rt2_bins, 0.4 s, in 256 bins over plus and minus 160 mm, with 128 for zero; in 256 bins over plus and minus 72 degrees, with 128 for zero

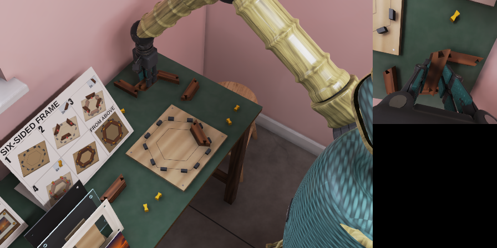R 813 -464 90, 1 0 -100, 94 -33 1, 29. Base. Camera 291 537 1314, 20 -56 -81, -94 -34 0

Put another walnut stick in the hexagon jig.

0 88 193 128 129 128 131 220 128 128 128
